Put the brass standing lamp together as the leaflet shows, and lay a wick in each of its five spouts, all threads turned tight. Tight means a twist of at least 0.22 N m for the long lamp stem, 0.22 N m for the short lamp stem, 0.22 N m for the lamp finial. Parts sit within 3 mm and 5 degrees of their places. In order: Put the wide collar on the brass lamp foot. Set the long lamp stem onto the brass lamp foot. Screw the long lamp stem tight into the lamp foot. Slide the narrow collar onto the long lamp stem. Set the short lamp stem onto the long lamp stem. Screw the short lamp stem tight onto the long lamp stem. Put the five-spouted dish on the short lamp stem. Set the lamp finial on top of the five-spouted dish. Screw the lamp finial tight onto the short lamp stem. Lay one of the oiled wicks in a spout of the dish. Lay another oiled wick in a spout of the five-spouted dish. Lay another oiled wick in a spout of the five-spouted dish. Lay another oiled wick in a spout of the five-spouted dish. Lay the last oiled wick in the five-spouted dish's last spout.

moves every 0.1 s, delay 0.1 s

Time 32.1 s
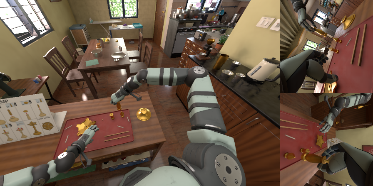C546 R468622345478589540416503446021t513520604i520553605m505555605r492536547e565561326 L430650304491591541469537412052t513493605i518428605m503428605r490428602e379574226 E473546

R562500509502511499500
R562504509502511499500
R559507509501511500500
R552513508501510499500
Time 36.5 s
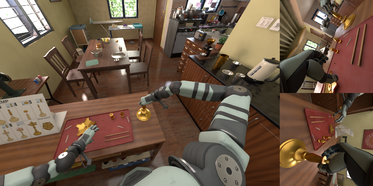C546 R507636352488586550405505469021t512520604i520552605m506555605r492536547e596572310 L430650304491591541469537412052t513493605i518428605m503428605r490428602e378575227 E473546

R500498498501500500500
hold
hold
R500500498
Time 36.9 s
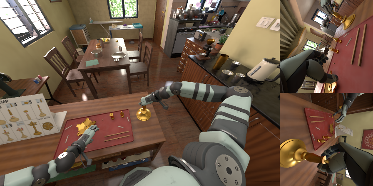C546 R507636352488586550405505469021t512520604i520552605m506555605r492536547e596572310 L430650304491591541469537412052t513493605i518428605m503428605r490428602e379575227 E473546

R500502498
R500502498
R500501498
R500501498
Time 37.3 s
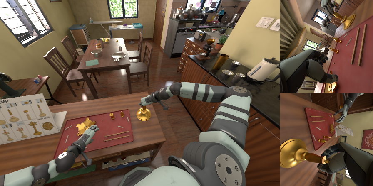C546 R507638352488586551405505469021t512520604i520552605m506555605r492536547e595572310 L430650304490591541469537412052t513493605i518428605m503428605r490428602e378575227 E473546

hold
R500499498
hold
hold
hold
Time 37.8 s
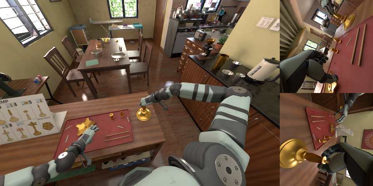C546 R507638352488585551405505469021t512520604i520552605m506555606r492536547e596572310 L430650304491591541469537412052t513493605i518428605m503428605r490428602e379575227 E473546

R500499497
R500500497501501500500t500512497
R500500497501508500500
R499499497501515500500e498503502
R498499497500519500500
R498499497500520500500t502512497i499498499
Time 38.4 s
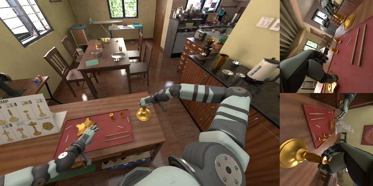C546 R507638352494585553402505480021t511520604i520551605m506555605r492536547e595573310 L430650304491591541469537412052t513493605i518428605m503428605r490428602e378574227 E473546

R498499498500520500500
R499500498500519500500t502509498m499494497
R499499498500513500500t501503499i500499500m500498499
Rt500499500i501500500m501500500
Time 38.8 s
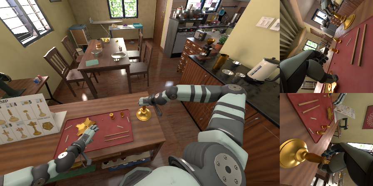C546 R506638352508585552400505508021t511520604i520552605m506555605r492536547e592571313 L430650304491591541469537412052t513493605i518428605m503428605r490428602e378574227 E473546

Ri500501500m500501500
Rt500499500m500501500
Ri500502500m500501500
Rt500497500i500503500m500503500
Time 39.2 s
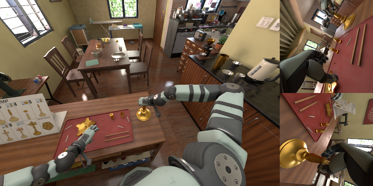C546 R506638352511585551401505513025t511518604i520553605m506558606r492536547e591571314 L430650304491591541469537412052t513493605i518428605m503428605r490428602e378574227 E473546

Rt501494500i500509500m500507500r500499502
Rt501492500i500513500m500509500r500499504
Ri500511500m500507500r500499504
Rt501497500r500499505
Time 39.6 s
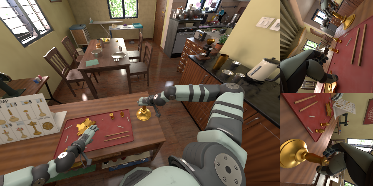C546 R506638352511585551401505513042t511511604i520565605m506566606r492535550e591571314 L430650304491591541469537412052t513493605i518428605m503428605r490428602e379574227 E473546

Rt501500500r500499504
R500500499499499500500r500499504
R501499500493497500500
R501498501487494501500r500500501
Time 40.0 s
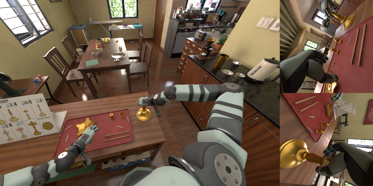C546 R506638352510587548401506510044t512511604i520567605m506567606r492533555e591571314 L430650304491591541469537412052t513493605i518428605m503428605r490428602e379574227 E473546

R501497502482492502500
R501497503479490502500
R501497503478489502500
R501498503478490502500
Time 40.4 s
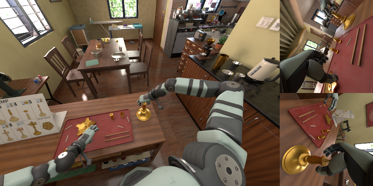C546 R506638353503597522400504495044t512511604i520567605m506567606r492534555e588568316 L429650304490591541469537412052t513493605i518428605m503428605r490428602e378574227 E473546

R501498502481492502500
R501498501485490501500
R501499499491475500500e471495516
R500499499497459499500
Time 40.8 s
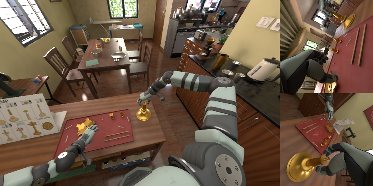C546 R507638353500600500404500473044t512511604i520567605m506567606r492534555e580567321 L430650304490591541469537412052t513493605i518428605m503428605r490428602e378574227 E473546

R499499499500451500500
R499498499500451500500
R499498498500455500500
R498498498501459500500
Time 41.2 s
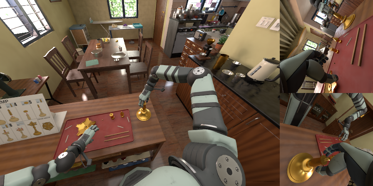C546 R507638353500600500443500418044t512511604i520567605m506567606r492534555e555558327 L430650304491591541469537412052t513493605i518428605m503428605r490428602e379574227 E473546

R499498498501460500500
R501498498501455500500
R503498498501451499500
R503499499501449499500
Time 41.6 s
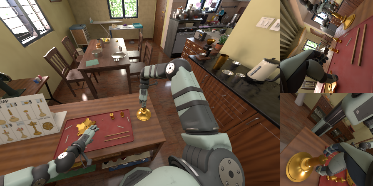C546 R507638353500600500505500400044t512511604i520567605m506567606r492534555e530549323 L430650304490591541469537412052t513493605i518428605m503428605r490428602e379575227 E473546

R501499499500450499500
R501499499500451499500
R501500499500457500500
R501499498500475501500
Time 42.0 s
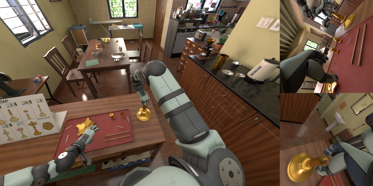C546 R507638353501600500563500422044t512511604i520567605m506567606r492534555e513548317 L430650304491591541469537412052t513493605i518428605m503428605r490428602e379575227 E473546

hold
R502500499500499500500
hold
hold
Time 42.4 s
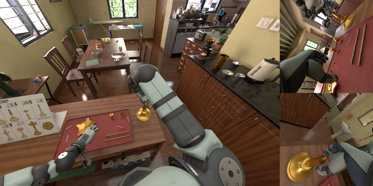C546 R507638353500600500573500432044t512511604i520567605m506567606r492534555e506549313 L430650304491591541469537412052t513493605i518428605m503428605r490428602e379575227 E473546

hold
hold
R502500499
R503500499
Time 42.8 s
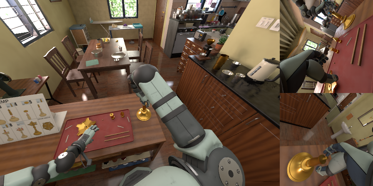C546 R507638353500600500573500432044t512511604i520567605m506567606r492534555e506550313 L430650304491591541469537412052t513493605i518428605m503428605r490428602e379575227 E473546

hold
hold
R501500499
R502501500t500502500i500498500m499497499
Rt500505500i500495500m499494499
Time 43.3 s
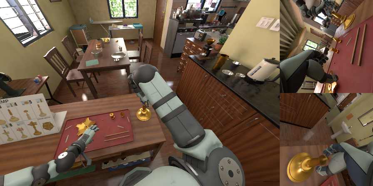C546 R507638353500600500573500432044t512511604i520567605m506567606r492534555e506550313 L430650304491591541469537412052t513493605i518428605m503428605r490428602e379575227 E473546

Rm500495500
R501499499t500505500i500495500m500496500
Rt500504500i500495500m500496500
Rt500504500i500495500m500495500
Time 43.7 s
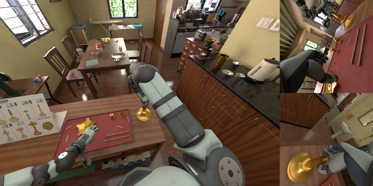C546 R508638353500600500573500432033t512516604i520561605m505561605r492534555e506550313 L430650304491591541469537412052t513493605i518428605m503428605r490428602e379575227 E473546

Rt500504500i500495500m500495500
Rt500504500i500495500m500495500
Rt500504500i500495500m500495500
Rt500502500i500499500m500499500
Rt501509498i499496499m500497498r500500499
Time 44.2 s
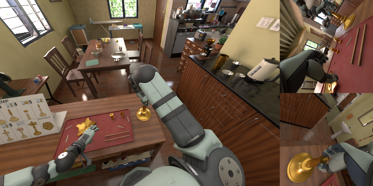C546 R508638353500600500573500432024t513520605i520556606m505556606r492534555e506550313 L430650304491591541469537412052t513493605i518428605m503428605r490428602e379575227 E473546

Rt501515496i499494498m500494497r500500497
R501500499500504500500t501517495i499492497m500493497
R501500499500522501500t501517495i499490497m500491497e528507520
R502500499500542501500r500500498
R503501499499551501500r500500498
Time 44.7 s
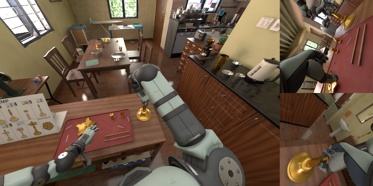C546 R508638353500600501564500423021t513522604i521556605m506555605r492534553e511551317 L430650304491591541469537412052t513493605i518428605m503428605r490428602e379575227 E473546

R503500499499553501500t503517495r500500498
R502500499500554501500
R501501499500554500500i498492498m499491497r500500498
R501501499500555500500
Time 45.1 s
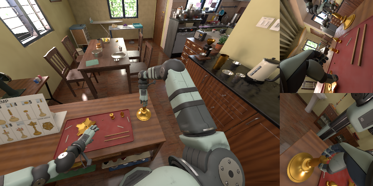C546 R507638353500600500483500401021t510522604i521554605m506556605r492534550e538549325 L430650304491591541469537412052t513493605i518428605m503428605r490428602e379574227 E473546

R502501499500555501500
R502501498500554501500t505517495r500501498
R502501498499554500500
R501502498499554500500
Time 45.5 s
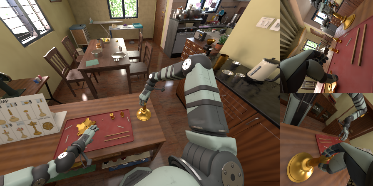C546 R507638353500600500418500443021t511522604i521555605m505555605r492534548e557544321 L430650304491591541469537412052t513493605i518428605m503428605r490428602e379574227 E473546

R501502498500554500500
R502502497500554500500i498491497r500501500
R501502497500554500500e520492488
R501502497500554499500
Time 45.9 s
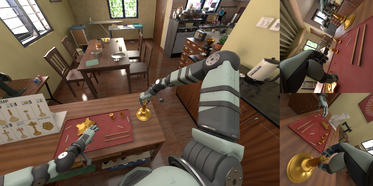C546 R507638353500600500402500518021t512522604i520555605m505555605r492535547e569539316 L430650304491591541469537412052t513493605i518428605m503428605r490428602e378574227 E473546

R502502497500553499500
R502501497500550499500
R502501497500547499500
R501501497500545499500
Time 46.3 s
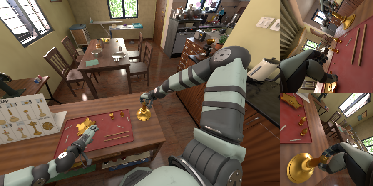C546 R507638353500600500434500575021t512522604i520556605m505555605r492536547e565535314 L430650304491591541469537412052t513493605i518428605m503428605r490428602e378574227 E473546

R501501497500544500500
R501501498500544499500
R501500498500547499500
R501500498500550499500
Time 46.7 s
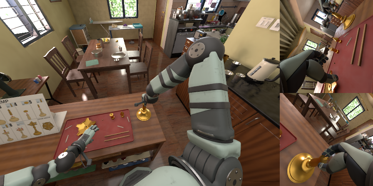C546 R507638353499600499493501600021t513522604i520556605m505555605r492536547e542530314 L430650304490591541469537412052t513493605i518428605m503428605r490428602e379574227 E473546

R502500498500552499500e452515499
R502500498500553499500
R502500498500555499500
R501500499500554499500t502512497i499492498m500494498
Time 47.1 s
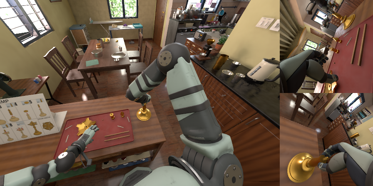C546 R508638353499600500570501571021t513522604i520556605m505555605r492536547e520537314 L430650304491591541469537412052t513493605i518428605m503428605r490428602e379575227 E473546

R502500499500554500500t500504499i500497499m500498499
R502500499500551500500t499500500i500501500m500501500e476526502
R501500499500532500500
Rt501500500i500502500m500502500
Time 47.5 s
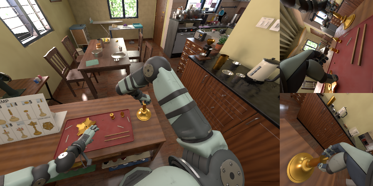C546 R508639353500600500599500511023t512520604i521556605m505555605r492536547e513545315 L430650304491591541469537412052t513493605i518428605m503428605r490428602e379575227 E473546

hold
Rt501497500i500503500m500503500
Rt501493500i499507500m500507500r500499502
Rt500493500m500507500r500499504
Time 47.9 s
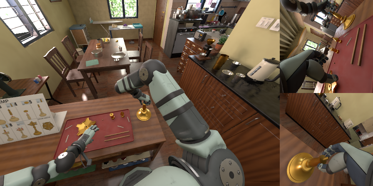C546 R507639353500600500600500501026t513519604i521558605m505558605r492536547e511546315 L430650304491591541469537412052t513493605i518428605m503428605r490428602e379574227 E473546

R502500500t500496500r500499505
Rt500499500r500499505
Rt500501500r500499504
hold
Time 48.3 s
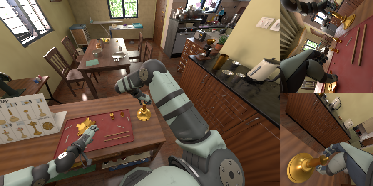C546 R508639353500600500600500501039t513513604i520565605m505565605r492534553e511546315 L430650304491591541469537412052t513493605i518428605m503428605r490428602e379574227 E473546

hold
R502499500500479500500
R502500500500457500500r500500501
R501499498500447500500
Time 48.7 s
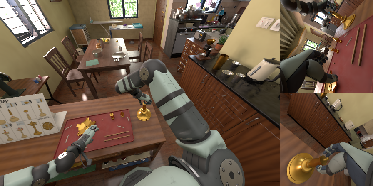C546 R508639353500600500599500512038t513514604i520565605m505565605r492533555e512544314 L430650304491591541469537412052t513493605i518428605m503428605r490428602e379574227 E473546

R501499498500446500500
R501500499500446500500
R501500500500447500500
R501500500500448501500
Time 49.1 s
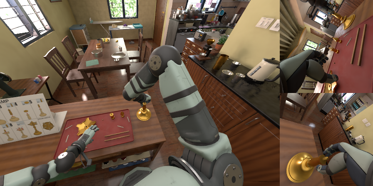C546 R508639353501600499561500579038t513514604i520565605m505565605r492533556e519533311 L430650304491591541469537412052t513493605i518428605m503428605r490428602e379575227 E473546

R501500500500449501500
R501500500501451500500e540491502
R502499500501454500500e540494501
R501499499500454500500
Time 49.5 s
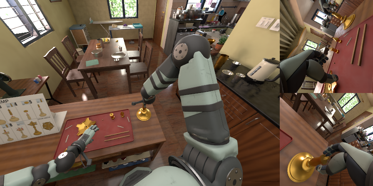C546 R507639353501600500483501599038t513514604i520565605m505565605r492533556e539527311 L430650304491591541469537412052t513493605i518428605m503428605r490428602e379574227 E473546

R501500499500453500500
R501500501500452501500
R501500501500450501500
R501500500500447500500
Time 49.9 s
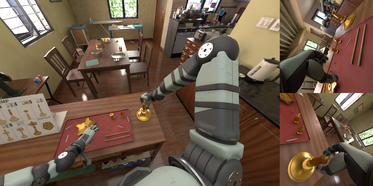C546 R507639353501600500431501572038t513514604i520565605m505565605r492533556e555530313 L430650304491591541469537412052t513493605i518428605m503428605r490428602e379575227 E473546

R501499500501446500500
R501499500501446500500
R501500499500446500500
R500500499500446499500
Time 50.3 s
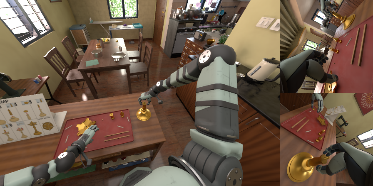C546 R507639353500600500400500503038t513514604i520565605m505565605r492533556e558537317 L430650304491591541469537412052t513493605i518428605m503428605r490428602e379574227 E473546

R501499499500446499500
R501499499500446499500
R500499498500446500500
R500499498500447500500
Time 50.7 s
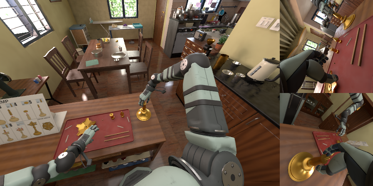C546 R508639353500600500428500431038t513514604i520565605m505565605r492533556e547546324 L430650304491591541469537412052t513493605i518428605m503428605r490428602e379574227 E473546

R501499498500447499500
R501499498500447499500
R500499498500447499500
R500499498501447499500
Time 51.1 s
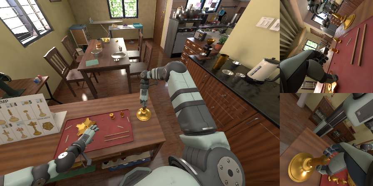C546 R508639353499600500508500400038t513514604i520565605m505565605r492533556e527555325 L430650304491591541469537412052t513493605i518428605m503428605r490428602e379574227 E473546

R500499498501448499500
R500499498500454499500e449506479
R501499498500472499500
R501499498500490500500
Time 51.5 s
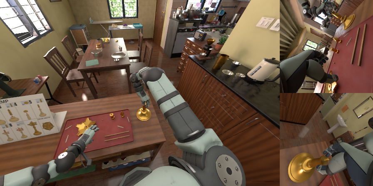C546 R508639353500600500571500430038t513514604i520565605m505565605r492533556e508557317 L430650304491591541469537412052t513493605i518428605m503428605r490428602e379574227 E473546

R503500499
hold
hold
hold
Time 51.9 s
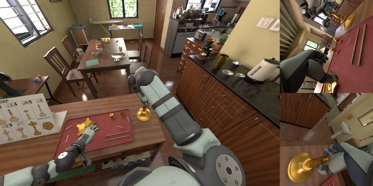C546 R508639353500600500573500432038t513514604i520565605m505565605r492533556e508557317 L430650304491591541469537412052t513493605i518428605m503428605r490428602e379574227 E473546

hold
R501499497
hold
hold
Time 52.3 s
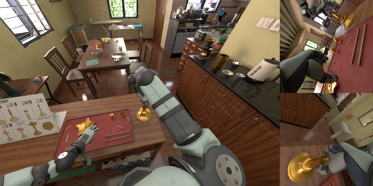C546 R508639353500600500573500432038t513514604i520565605m505565605r492533556e508557317 L430650304491591541469537412052t513493605i518428605m503428605r490428602e379574227 E473546

hold
Rt500504500i500496500m500496500
Rt500505500i500495500m500495500
hold
Rt499504500i500495500m501495500
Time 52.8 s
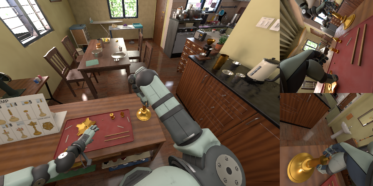C546 R508639353500600500573500432031t513518604i520561605m505561605r492533556e508557317 L430650304491591541469537412052t513493605i518428605m503428605r490428602e379574227 E473546

Rt499504500i500495500m501495500
Ri500495500m500495500
Rt500499500i500495500m500495500
Rt500504499i500499499m500498499
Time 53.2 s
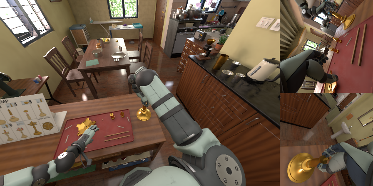C546 R508639353500600500573500432024t512519605i520555606m505556606r492533556e508557317 L430650304491591541469537412052t513493605i518428605m503428605r490428602e379575227 E473546

Rt501511498i500497499m500496498r500500498
Rt502518495i499494498m499494497
R501500499500513500500t502518495i499493498m499493497r500500497
R502500498500533501500t501517495i499492498m500491497
R502500498500548501500i499491498r500500498
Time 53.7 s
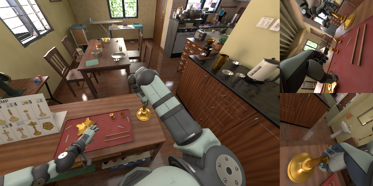C546 R508639353500600500563500423021t513522604i520556605m505556605r492533553e516556321 L430650304491591541469537412052t513493605i518428605m503428605r490428602e379574227 E473546

R502500498500553501500r500500498
R502500499500553501500r500500498
R501500499500554500500
R501500499500554500500t504517496r500500498
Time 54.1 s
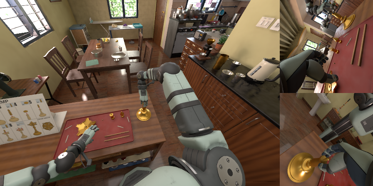C546 R507638353500600500492500400021t511522604i520555605m506556605r492533551e535552326 L430650304491591541469537412052t513493605i518428605m503428605r490428602e379574227 E473546

R501501499500554501500
R501501499500553501500
R501501499500554501500t503517495r500501498
R501501499500554500500e531479487
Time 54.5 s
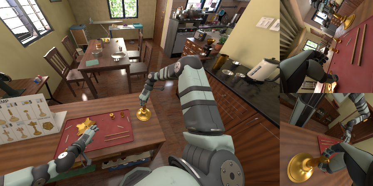C546 R507638353500600500424500436021t512522604i521555605m506556605r492534549e549544323 L430650304491591541469537412052t513493605i518428605m503428605r490428602e379575227 E473546

R501501499500553500500
R501501499500553500500
R501501499500553500500r500501499
R501501499500554500500
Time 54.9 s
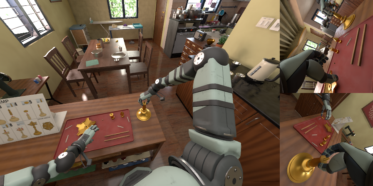C546 R507638353500600500400500509021t512522604i521555605m506556605r492535548e558535316 L430650304491591541469537412052t513493605i518428605m503428605r490428602e379575227 E473546

R501501499500554500500
R501501499500552500500
R502500499500548500500e472489496
R502500499500545500500
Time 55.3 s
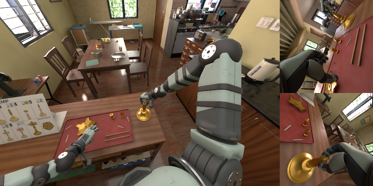C546 R507638353500600499428501570021t512522604i521555605m506556605r492535547e555530313 L430650304491591541469537412052t513493605i518428605m503428605r490428602e379574227 E473546

R501500499500544500500
R501500499500545499500
R501500499500547499500
R501500499500550500500
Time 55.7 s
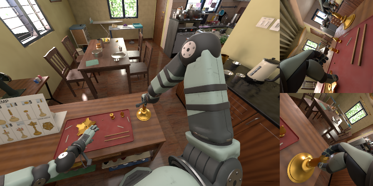C546 R507639353500600499485501599021t513522604i521556606m506556605r492535547e536527310 L430650304491591541469537412052t513493605i518428605m503428605r490428602e379575227 E473546

R502499499500552500500
R502499499500554500500
R502499500501555500500
R502499499501554500500t502515495i498491497r500501500
